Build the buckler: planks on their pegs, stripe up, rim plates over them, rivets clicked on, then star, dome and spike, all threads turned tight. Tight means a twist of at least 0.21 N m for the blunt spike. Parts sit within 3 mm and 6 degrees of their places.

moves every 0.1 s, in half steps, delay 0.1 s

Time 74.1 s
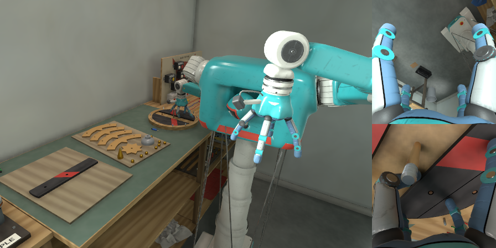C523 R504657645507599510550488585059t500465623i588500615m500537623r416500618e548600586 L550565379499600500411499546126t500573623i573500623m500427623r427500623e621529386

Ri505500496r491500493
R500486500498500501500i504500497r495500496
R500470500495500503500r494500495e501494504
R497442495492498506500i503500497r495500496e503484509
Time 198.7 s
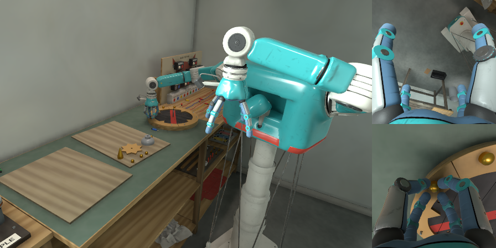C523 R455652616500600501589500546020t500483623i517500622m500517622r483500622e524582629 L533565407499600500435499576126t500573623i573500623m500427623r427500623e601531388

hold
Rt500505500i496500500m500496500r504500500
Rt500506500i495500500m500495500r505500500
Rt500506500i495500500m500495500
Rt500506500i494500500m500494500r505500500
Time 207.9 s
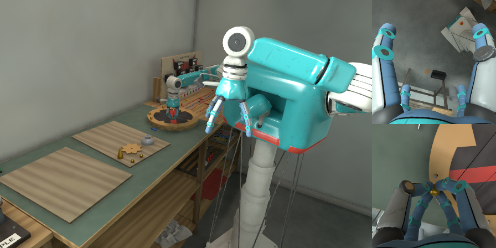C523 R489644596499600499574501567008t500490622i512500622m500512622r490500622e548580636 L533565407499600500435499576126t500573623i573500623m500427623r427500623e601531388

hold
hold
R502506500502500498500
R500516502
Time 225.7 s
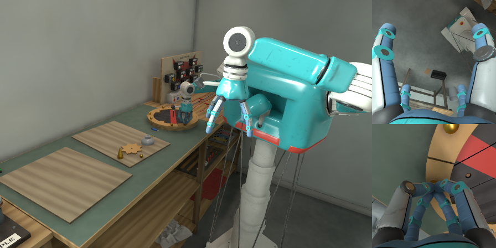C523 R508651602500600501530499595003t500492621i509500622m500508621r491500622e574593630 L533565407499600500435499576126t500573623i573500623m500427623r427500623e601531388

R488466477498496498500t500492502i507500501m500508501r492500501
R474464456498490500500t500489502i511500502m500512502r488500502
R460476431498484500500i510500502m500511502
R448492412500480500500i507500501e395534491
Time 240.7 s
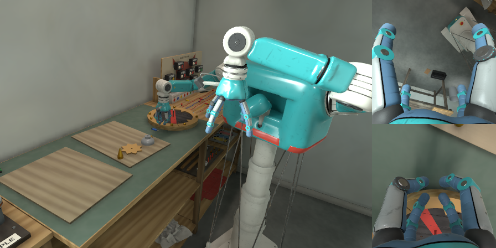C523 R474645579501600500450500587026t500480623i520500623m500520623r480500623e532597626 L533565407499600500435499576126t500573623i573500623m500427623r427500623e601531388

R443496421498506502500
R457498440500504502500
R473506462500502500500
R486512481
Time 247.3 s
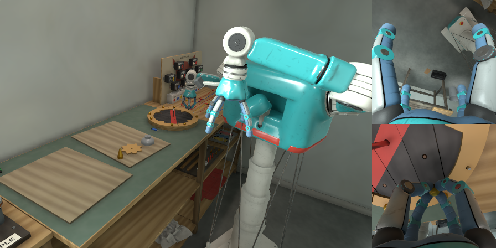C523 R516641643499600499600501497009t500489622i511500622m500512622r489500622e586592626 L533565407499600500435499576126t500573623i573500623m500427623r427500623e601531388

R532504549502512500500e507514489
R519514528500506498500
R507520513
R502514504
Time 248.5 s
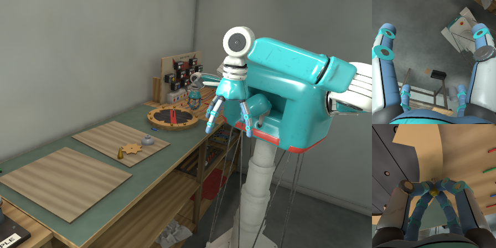C523 R523648655500600500599500487009t500489622i511500622m500512622r489500622e588596623 L533565407499600500435499576126t500573623i573500623m500427623r427500623e601531388

R500518500
R502514500
R500510500
R500506500
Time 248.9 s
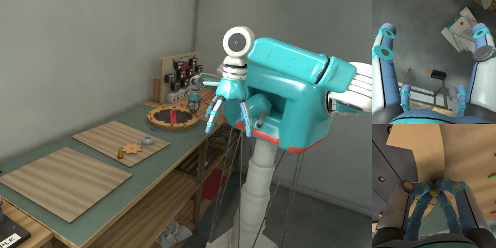C523 R523653655500600500599500487009t500489622i511500622m500512622r489500622e587598622 L533565407499600500435499576126t500573623i573500623m500427623r427500623e601531388

hold
hold
Rt500513492i477500485m500479487r523500485
Rt500505498i491500496m500492497r509500496
Rt500499500i501500500m500501500r499500500
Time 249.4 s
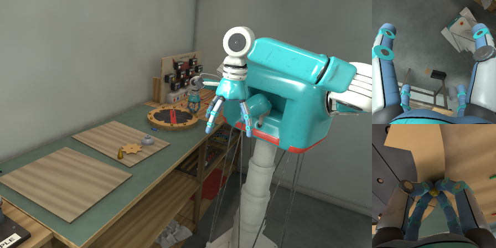C523 R523654655500600500599500487009t500489622i511500622m500512622r489500622e587598622 L533565407499600500435499576126t500573623i573500623m500427623r427500623e601531388

Rt500498500i502500500m500502500r498500500
Rt500497499i503500499m500503499r497500499
Rt500497500i503500500m500503500r497500500
Rt500497500i503500500m500503500r497500500
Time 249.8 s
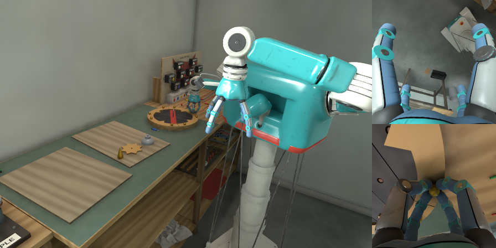C523 R523654655500600500599500487015t500486622i514500622m500515622r486500622e587598622 L533565407499600500435499576126t500573623i573500623m500427623r427500623e601531388

Rt500499500m500502500
Ri503500500r497500500
R502494500
R502490500
R502486500t500499501i502500501r498500501
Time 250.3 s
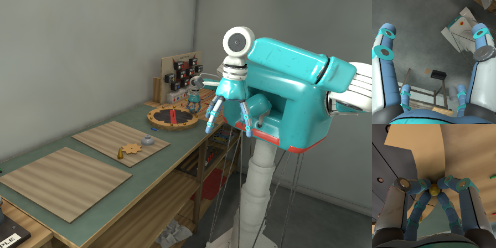C523 R523653655500600500599500487019t500485622i517500622m500517622r483500622e587598622 L533565407499600500435499576126t500573623i573500623m500427623r427500623e601531388

R500486500t500498501m500501501
Rt500497501m500502501
hold
hold
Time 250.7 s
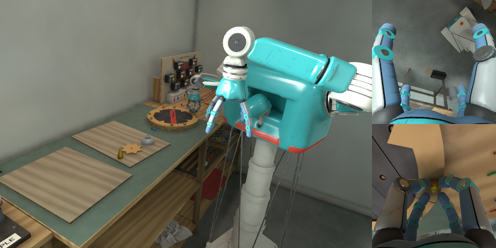C523 R523652655500600500599500487022t500482623i518500623m500518623r482500623e588597623 L533565407499600500435499576126t500573623i573500623m500427623r427500623e601531388

Rt500504500i496500500m500496500r504500500
hold
Rt500504500i495500500m500496500r504500500
Rt500504500i495500500m500496500r504500500
Rt500504500i495500500m500496500r504500500
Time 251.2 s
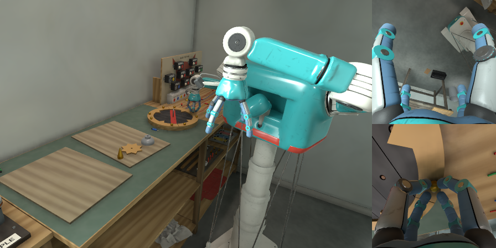C523 R523652655500600500599500487016t500486623i515500623m500515623r485500623e588597623 L533565407499600500435499576126t500573623i573500623m500427623r427500623e601531388

Rt500504500i495500500m500496500r504500500
Rt500499500i500500499m500495500r505500500
Rt500499500i500500499m500499500r505500500
Rt500502499i496500498m500498499r501500499
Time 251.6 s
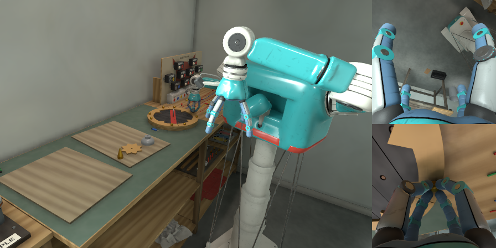C523 R523652655500600500599500487010t500488623i513500624m500512623r489500623e588597623 L533565407499600500435499576126t500573623i573500623m500427623r427500623e601531388

Rt500512494i482500491m500485491r514500491
Rt500519489i473500483m500476483r523500483
Rt500515492i478500487m500480487r520500487
R500502500t500507497i485500492m500488493r512500493
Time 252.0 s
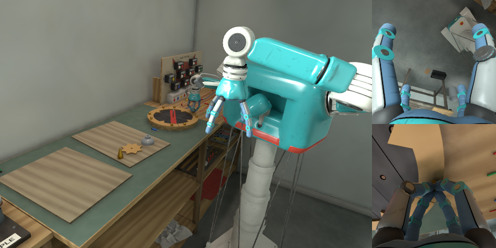C523 R523651655500600500599500487003t500492621i510500622m500509622r492500622e588597623 L533565407499600500435499576126t500573623i573500623m500427623r427500623e601531388

R500508500t500502499i492500496m500494497r506500497
R500512500
R502516500
R502522500e497518490
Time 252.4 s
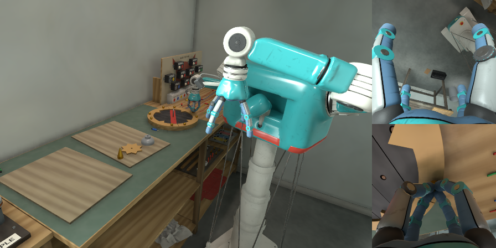C523 R523651655500600501599500487003t500492622i510500622m500509622r492500622e588597623 L533565407499600500435499576126t500573623i573500623m500427623r427500623e601531388

R500524500e497518490
R500528500
R500534500
R500538500
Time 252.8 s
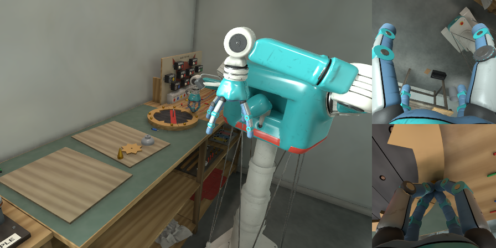C523 R523652655499600501599501487003t500492621i510500622m500509622r491500621e587598622 L533566406499600500435499576126t500573623i573500623m500427623r427500623e601531388

R498502504500500500500
hold
hold
Rr506500497
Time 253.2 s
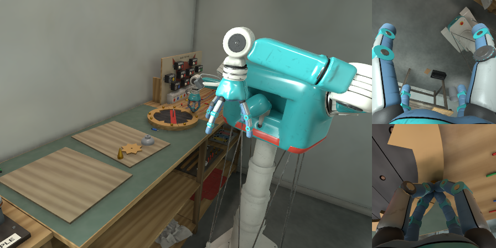C523 R523651655500600501599500488003t500492621i509500622m500509622r491500622e588598622 L533565407499600500435499576126t500573623i573500623m500427623r427500623e601531388

hold
hold
R498490502498500500500i493500497
R494476497t500494501i502500500m500503500r497500500
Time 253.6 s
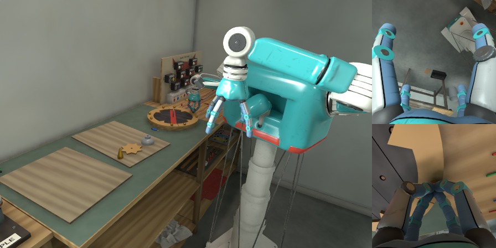C523 R523651655499600501599501487003t500492621i509500622m500509622r491500622e588598622 L533565407499600500435499576126t500573623i573500623m500427623r427500623e601531388

R484466479498498498500t500473504i524500504m500525504r475500504
R474466456t500461503i543500502m500543502r457500502
R458478431500496500500t500462501i542500501m500542501r458500501e480514500
R444492413500494500500t500475498e468528497
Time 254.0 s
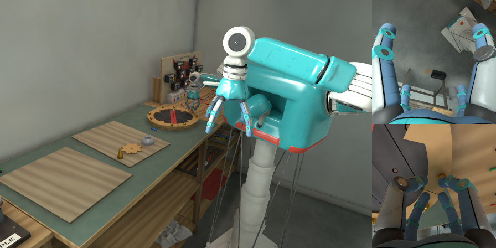C523 R520646651500600500599500488041t500471625i525500625m500525625r474500625e587596624 L533565407499600500435499576126t500573623i573500623m500427623r427500623e601531388

R435498397500492500500e454534498
R430498388498492500500i506500499e442536497
R426498384498492500500e430526502
R426498384500492500500e421504515
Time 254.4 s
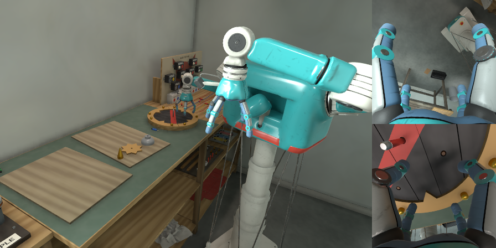C523 R507645629500600500600500494093t500446623i553500624m500553623r447500623e577603623 L533565407499600500435499576126t500573623i573500623m500427623r427500623e601531388

R425498382500492500500e410478530
R430500384498492500500e398468529
R430500384498494500500e385470518
R428498384498494500500e376476501
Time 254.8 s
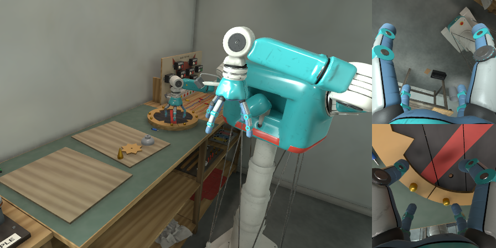C523 R490645604500600500600500500094t500446623i554500623m500554623r446500623e558600628 L533565407499600500435499576126t500573623i573500623m500427623r427500623e601531388

R428498386500492500500e370486481
R428498386500492502500
R428496386498494502500e381508446
R428496386498494500500e380496438
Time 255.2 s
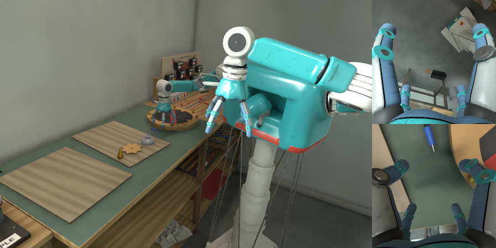C523 R475645579500600500600500506094t500446623i554500623m500554623r446500623e530597624 L533565407499600500435499576126t500573623i573500623m500427623r427500623e601531388

R428498386498492500500
R426498386498492502500
R426496386498492502500
R428496386500492500500e422520388
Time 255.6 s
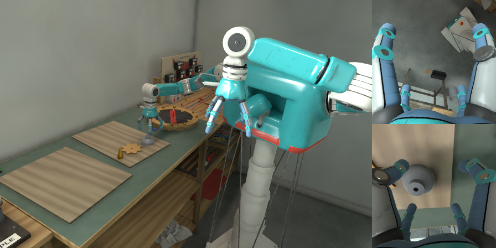C523 R459645554500600500599500511094t500446623i554500623m500554623r446500623e506598609 L533565407499600500435499576126t500573623i573500623m500427623r427500623e601531388

R435496397500494500500
R446496412498494502500
R462496437
R477496462498498502500
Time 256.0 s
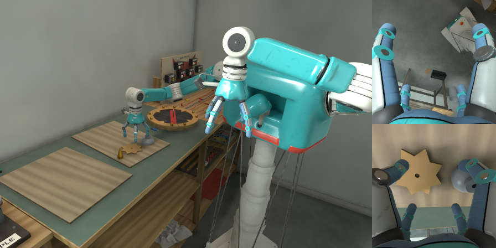C523 R444645531501600500599499516094t500446623i554500623m500554623r446500623e491600586 L533566407499600500435499576126t500573623i573500623m500427623r427500623e601531388

R488496483
hold
hold
hold
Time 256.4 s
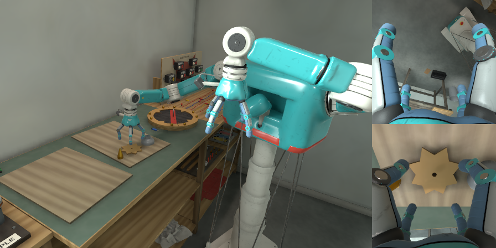C523 R441645526500600500599500517094t500446623i554500623m500554623r446500623e489600581 L533565407499600500435499576126t500573623i573500623m500427623r427500623e601531388

hold
hold
R502498502
hold
R502496502
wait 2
